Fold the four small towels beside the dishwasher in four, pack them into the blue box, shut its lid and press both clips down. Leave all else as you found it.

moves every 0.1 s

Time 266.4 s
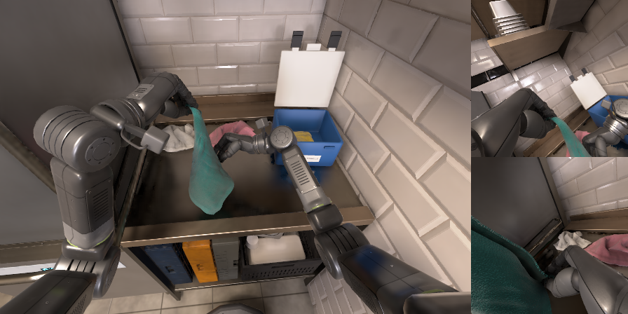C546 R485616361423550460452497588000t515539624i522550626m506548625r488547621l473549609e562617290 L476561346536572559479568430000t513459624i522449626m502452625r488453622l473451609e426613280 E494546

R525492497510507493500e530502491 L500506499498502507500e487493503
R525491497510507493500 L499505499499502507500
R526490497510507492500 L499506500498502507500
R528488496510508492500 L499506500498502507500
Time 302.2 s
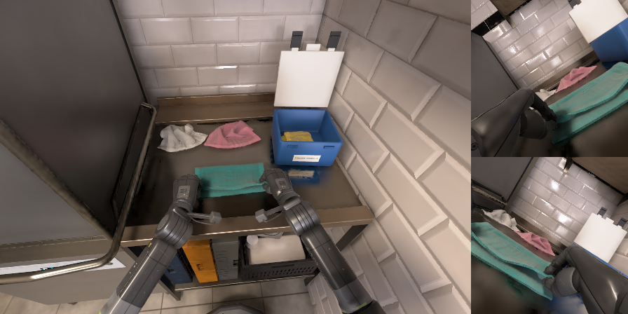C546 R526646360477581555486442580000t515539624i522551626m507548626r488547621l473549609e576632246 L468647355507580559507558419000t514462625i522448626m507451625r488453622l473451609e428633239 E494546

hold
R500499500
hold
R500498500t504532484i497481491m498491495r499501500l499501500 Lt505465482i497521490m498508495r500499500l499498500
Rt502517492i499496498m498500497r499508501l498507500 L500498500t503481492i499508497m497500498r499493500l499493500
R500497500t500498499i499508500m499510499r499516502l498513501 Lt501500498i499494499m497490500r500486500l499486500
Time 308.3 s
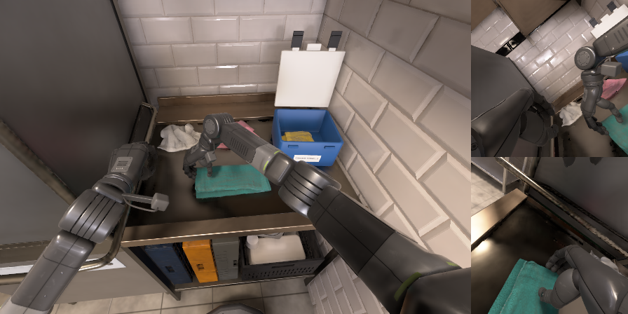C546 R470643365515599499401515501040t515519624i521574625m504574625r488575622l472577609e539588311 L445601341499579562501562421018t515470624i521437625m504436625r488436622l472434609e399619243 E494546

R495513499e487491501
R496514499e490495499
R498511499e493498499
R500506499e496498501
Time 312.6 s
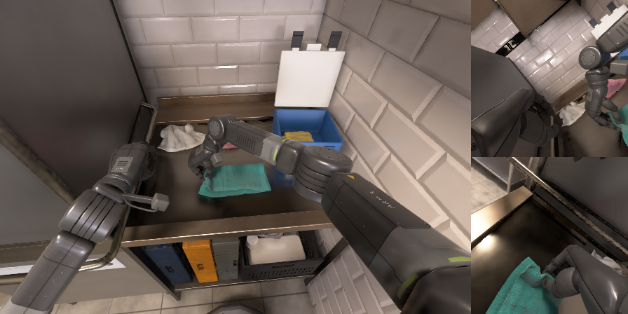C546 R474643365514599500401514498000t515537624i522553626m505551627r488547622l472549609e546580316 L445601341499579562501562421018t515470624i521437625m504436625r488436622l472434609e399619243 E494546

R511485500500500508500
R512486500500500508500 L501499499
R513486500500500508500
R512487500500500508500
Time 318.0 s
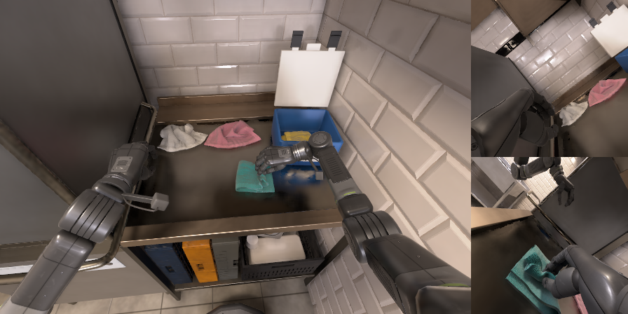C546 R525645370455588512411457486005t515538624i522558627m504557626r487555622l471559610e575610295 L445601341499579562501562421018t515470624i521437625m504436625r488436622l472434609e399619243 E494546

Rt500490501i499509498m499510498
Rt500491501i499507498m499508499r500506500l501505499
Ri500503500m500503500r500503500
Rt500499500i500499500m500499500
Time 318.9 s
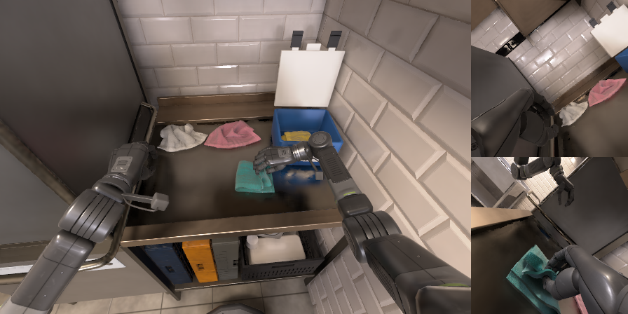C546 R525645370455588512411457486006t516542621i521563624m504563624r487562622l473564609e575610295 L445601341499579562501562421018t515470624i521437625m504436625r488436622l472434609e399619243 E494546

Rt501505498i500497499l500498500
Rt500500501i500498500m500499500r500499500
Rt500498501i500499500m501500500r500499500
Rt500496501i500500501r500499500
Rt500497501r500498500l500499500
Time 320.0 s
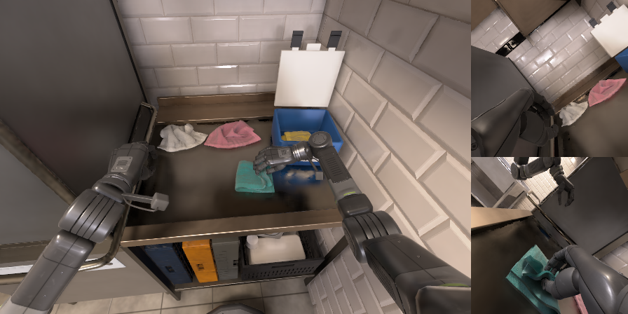C546 R525645370455588512411457486013t515536624i521564625m504563625r487559622l473561609e575610295 L445601341499579562501562421018t515470624i521437625m504436625r488436622l472434609e399619243 E494546

R505499496
R511500494
R516500490500501499500
R518498488500502498500
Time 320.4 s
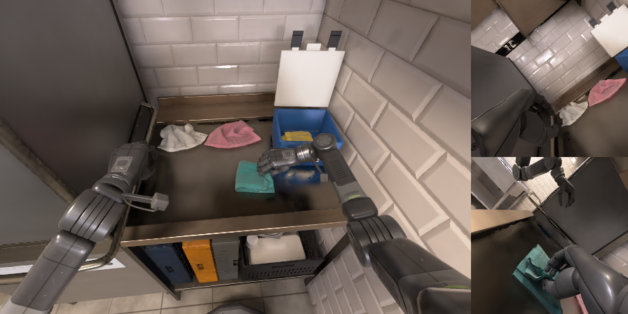C546 R529645368456589513411457487013t515536624i521564625m504562625r487559622l473560609e578611293 L445601341499579562501562421018t515470624i521437625m504436625r488436622l472434609e399619243 E494546

R516494488500504498500
R512490490499506497500
R507486492498509497500
R504483494498512498500t500495500i500499501m500501500r500505500l500505500
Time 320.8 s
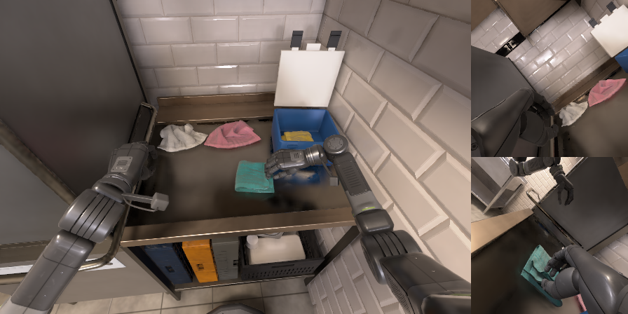C546 R535641364461591516408461496013t515536624i521564625m504562625r487559622l473560609e584615286 L445601341499579562501562421018t515470624i521437625m504436625r488436622l472434609e399619243 E494546

R500483494497513498500
R497485495497514498500
R494487496497516499500
R493489497497518499500t500499500
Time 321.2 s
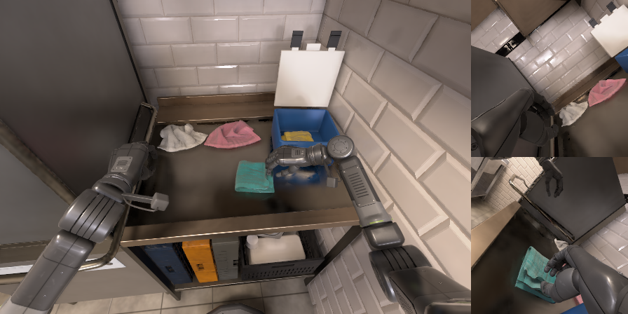C546 R534635362467592519408464518017t515531624i521563626m504563625r487564622l473565609e587618279 L445601342499579562501562421018t515470624i521437625m504436625r488436622l472434609e399619243 E494546

R492491498497518499500
R491492498497518500500
R490493497497518500500
R490493497497517500500
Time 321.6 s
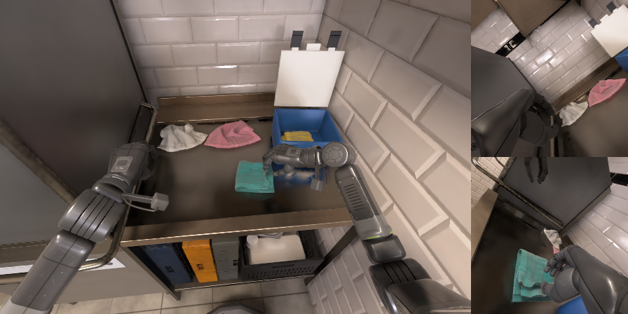C546 R531632361474594523417466544018t515531624i521563626m504563625r487564622l473565609e586621274 L445601342499579562501562421018t515470624i521437625m504436625r488436622l472434609e399619243 E494546

R491493498497517499500
R492494498497518499500
R491496498498518500500
R492499498498518500500
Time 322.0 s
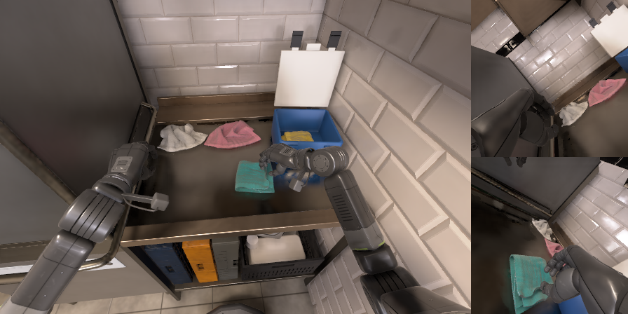C546 R527630361481595525431469566018t515531624i521563626m504563625r487564622l473565609e581625270 L445601342499579562501562421018t515470624i521437625m504436625r488436622l472434609e399619243 E494546

R493501497498518500500e476511489
R493502497499517501500
R493503498499518501500
R493503499499518500500e481506493
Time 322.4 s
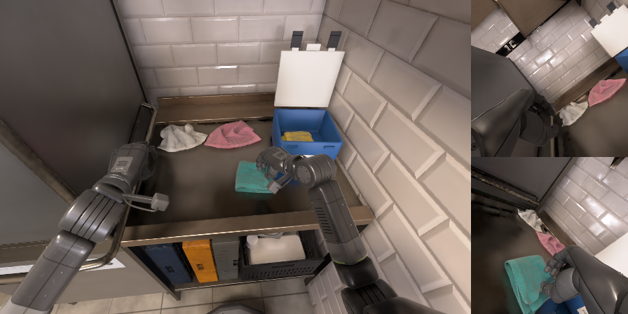C546 R524631360487595527452470583018t515531624i521563626m504563625r487564622l473565609e570630266 L445601342499579562501562421018t515470624i521437625m504436625r488436622l472434609e399619243 E494546

R493503498498518500500e487503496
R494503498498518500500e489502498
R494503498499518500500e488502499
R493503499499518501500e488501501
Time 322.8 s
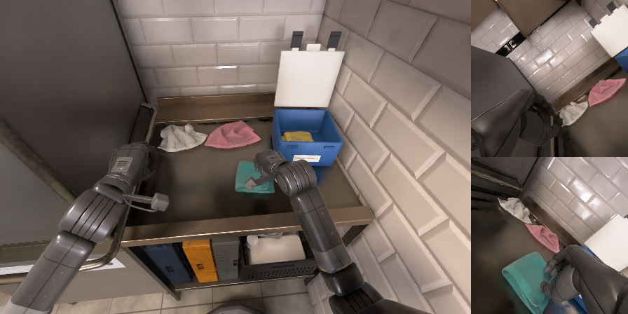C546 R522633359495596527477472593018t515531624i521563626m504563625r487564622l473565609e565631264 L445601342499579562501562421018t515470624i521437625m504436625r488436622l472434609e399619243 E494546

R493503499499518501500e488500503
R494502499499516500500e489499505
R495502498499513500500e492499505
R497501499499508500500e495499504
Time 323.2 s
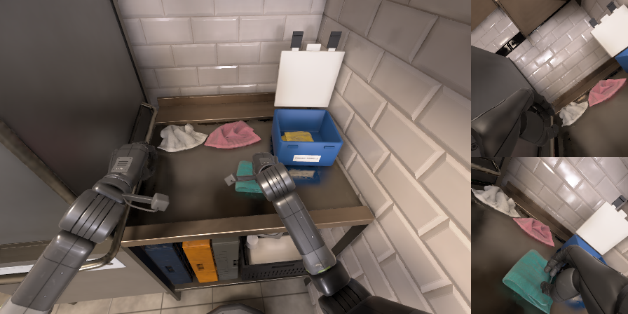C546 R519634359500596526500474596018t515531624i521563626m504563625r487564622l473565609e560631266 L445601342499579562501562421018t515470624i521437625m504436625r488436622l472434609e399619243 E494546

R500500500499504500500
R501499500
hold
hold
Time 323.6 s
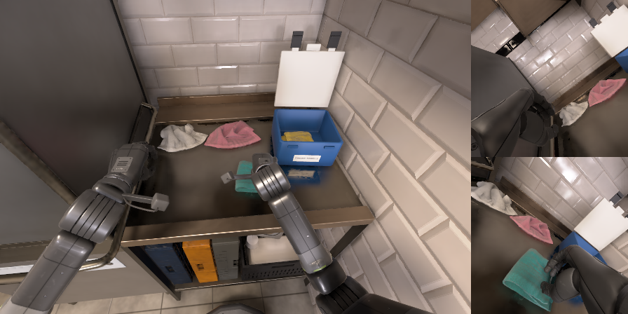C546 R519634358501597525504474597018t515531624i521563626m504563625r487564622l473565609e559630267 L445601342499579562501562421018t515470624i521437625m504436625r488436622l472434609e399619243 E494546

R501502500t500497500i500503500m500503500r500503500l500503500e506499502
R502505501499500500500t500491500i500509500m500509500r500509500l500509500e510498505
R503507502497499500500t500486500i500514500m500514500r500514500l500513500e510497506
R503508502496499501500t500483500i500517500m500516500r500513500l500514500e509497506
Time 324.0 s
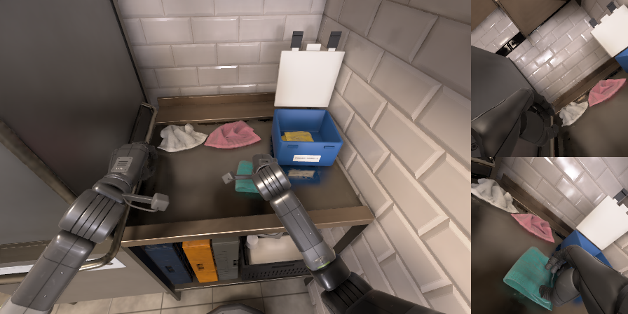C546 R519637359501597523503477597039t515520624i521574626m504574625r487575622l473576609e562630268 L445601342499579562501562421018t515470624i521437625m504436625r488436622l472434609e399619243 E494546

R503508501496500501500t500487500m500512500r500512500l500512500e509497506
R503509501497500500500e509497506
R502508502497500500500l500504500e509496506
R503508502497500500500e508496506
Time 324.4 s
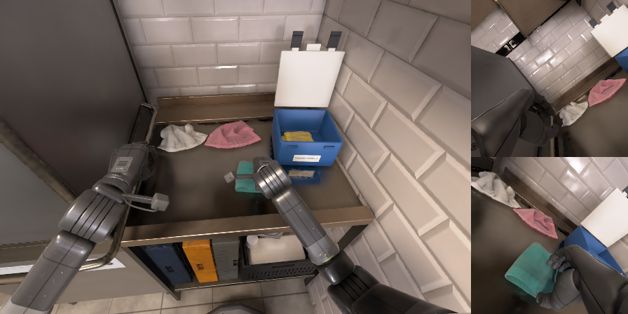C546 R520641360501598518503482598058t515510624i521583626m504583625r487584622l473586609e566628271 L445601342499579562501562421018t515470624i521437625m504436625r488436622l472434609e399619243 E494546

R503509501497500500500e505498503
R502509500
R501509500
R501509500
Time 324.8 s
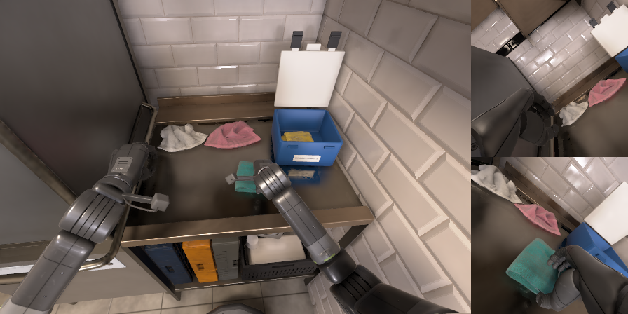C546 R521645360501599516503484599058t515510624i521583626m504583625r487584622l473586609e568628271 L445601342499579562501562421018t515470624i521437625m504436625r488436622l472434609e399619243 E494546

R500508500
R500508500
R500507499
R501505499
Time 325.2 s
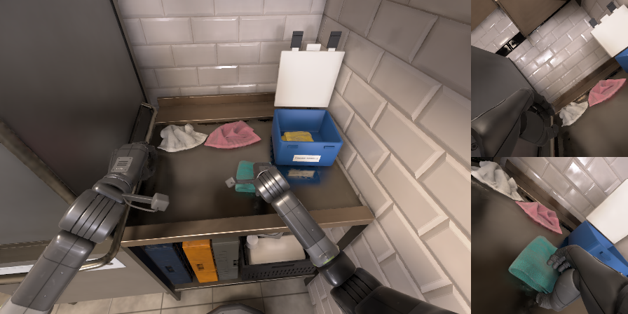C546 R520648360501599516503484599058t515510624i521583626m504583625r487584622l473586609e568628270 L445601342499579562501562421018t515470624i521437625m504436625r488436622l472434609e399619243 E494546

hold
R501502500499500500500
Ri500500499
hold
Rt500504500i500498500m500497500r500497500l500497500
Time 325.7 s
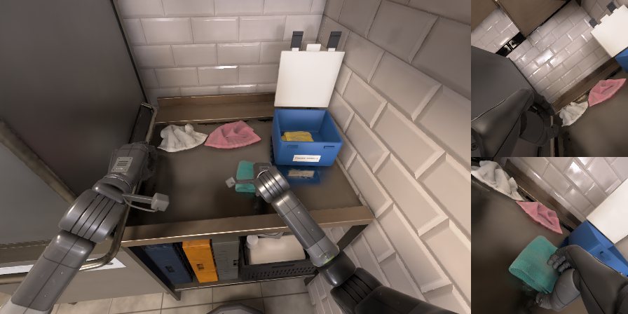C546 R521648360501599516503484599058t515510624i521583625m504583625r487584622l473586609e568628270 L445601342499579562501562421018t515470624i521437625m504436625r488436622l472434609e399619244 E494546

R501501499502500500500t500506500i500494500m500495500r500495500l500495500
R501501499505500500500t500505500
R500501500505500500500t500505500i500495500m500495500r500495500l500496500
R500501501505500500500i500495500m500495500r500495500l500495500
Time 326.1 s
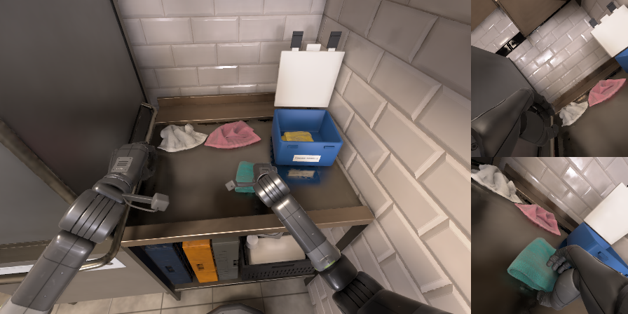C546 R520648360500598521503479598049t515514624i521578625m504578625r487579622l473581609e568629268 L445601342499579562501562421018t515470624i521437625m504436625r488436622l472434609e399619244 E494546

R501502501504500500500t500504500i500495500m500495500r500494500
R501502501503500500500t500504500i500496500m500495500r500494500l500496500
R501502502504500500500t500504500i500496500m500495500r500494500l500496500
R501502502504500500500t500504500i500496500m500495500r500494500l499496500
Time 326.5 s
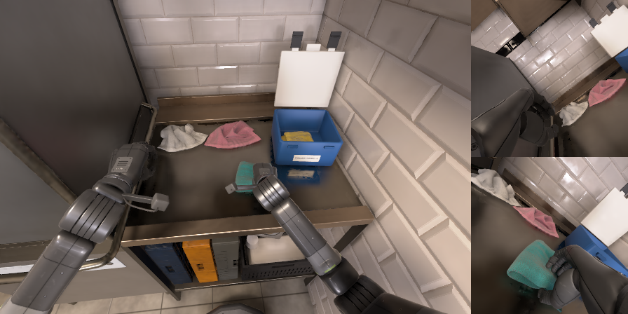C546 R520648361500596527503473596040t515518624i521574625m504573625r487572622l473575609e569630266 L445601342499579562501562421018t515470624i521437625m504436625r488436622l472434609e399619244 E494546

R501503501504500500500t500504500i500496500m500495500r500494500l499496500
R501503501505500499500t500504500i500496500m500495500r500494500l500495500
R502503501505500499500t500504500i500496500m500495500r500494500l500495500
R502503501506500500500t500504500i500496500m500495500r500494499l500495500
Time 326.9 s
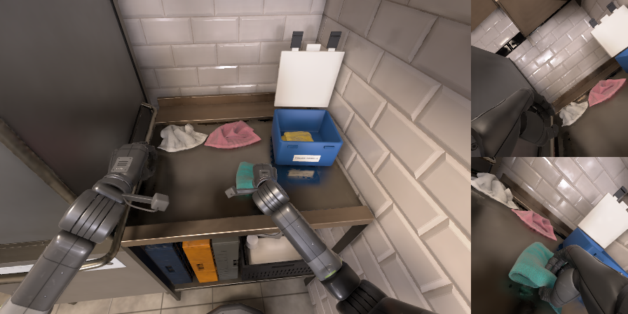C546 R520648361501594533502467594031t515522624i521569625m504567625r487565622l473570609e570630264 L445601342499579562501562421018t515470624i521437625m504436625r488436622l472434609e399619244 E494546

R501503501507500500500t500504500i500495500m500495500r500494499l500495500
R501503501508500500500t500503500i500495500m500495500r500494500l500495500
R501504501510500500500t500503500i500495500m500494500r500495500l500495500
R501504501511500499500t499503501i500495500m500494500r500495500l500495500
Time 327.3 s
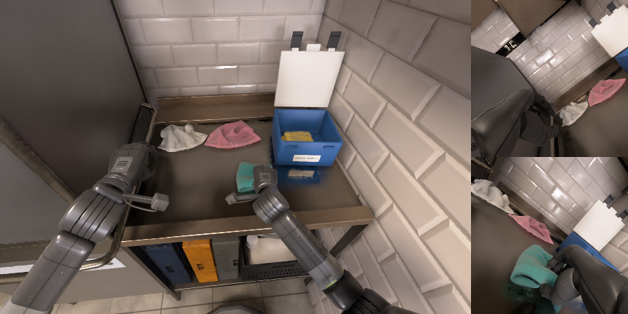C546 R520648362500590544502456590021t516528624i521564625m504562626r487559622l472564609e570631260 L445601342499579562501562421018t515470624i521437625m504436625r488436622l472434609e399619244 E494546

R501504500513501499500t499503501i500495500m500494500r500494500l500495500
R501504500513501500500t499503501i500494500m500493499r500494500l500495500
R501504500508500500500t500504500i500494500m500493499r500494500l500495500
Rt499500500i500493499m500492499r500493499l500495500
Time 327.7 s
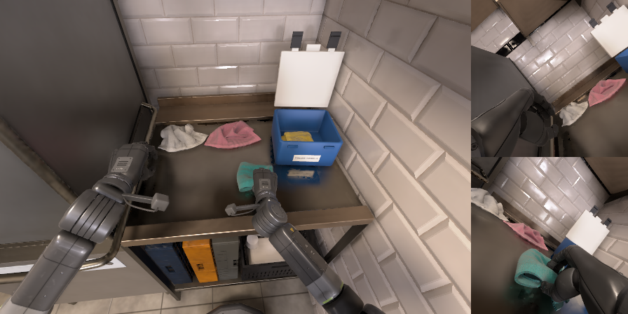C546 R520648362501581558502442581013t515531625i521560626m503558627r487553622l472557609e570633254 L445601342499579562501562421018t515470624i521437625m504436625r488436622l472434609e399619244 E494546

Rt500499500i500491499m501492499l500495500
Ri500491499m501496498l500495500
Ri500491499l500494500
Rt500508498i499493497m500493497l500496500
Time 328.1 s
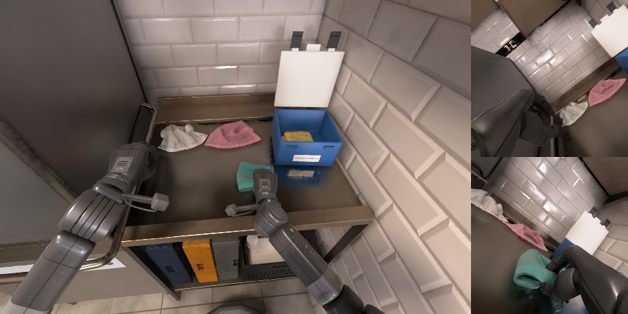C546 R520648363501581559502441581011t515530625i522556627m504556627r487549622l472551610e570633254 L445601342499579562501562421018t515470624i521437625m504436625r488436622l472434609e399619244 E494546

Rt502522493i498486494m500489496
Rt504535485i498480490m501485493
Rt505539482i498479489m502485493
Rt505539482i499478489m502485493
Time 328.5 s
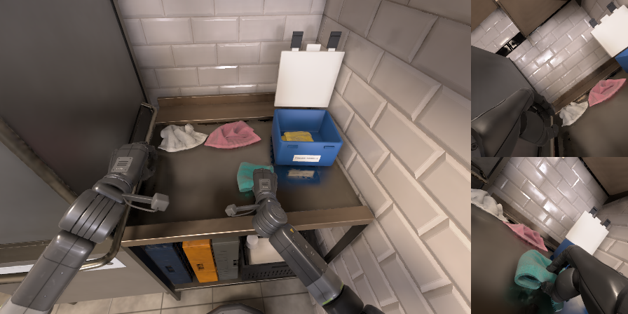C546 R520648363501581559502441581007t515533624i520554626m505554627r487549622l472549609e570633254 L445601342499579562501562421018t515470624i521437625m504436625r488436622l472434609e399619244 E494546

hold
hold
hold
R500499501
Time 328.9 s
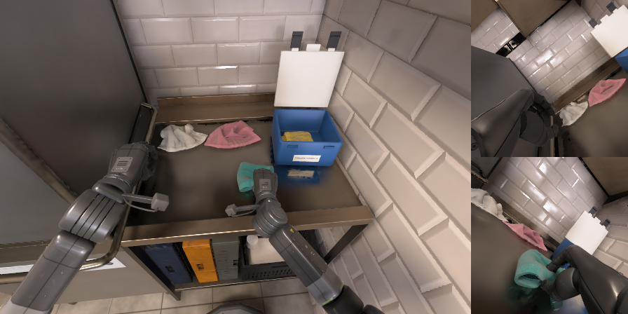C546 R521648363501581559502441581006t517533624i521555626m509554627r487549622l472549609e569633254 L445601342499579562501562421018t515470624i521437625m504436625r488436622l472434609e399619244 E494546

R500493502e504498506
R500487503
R501482504m496484492
R501479505499500500500
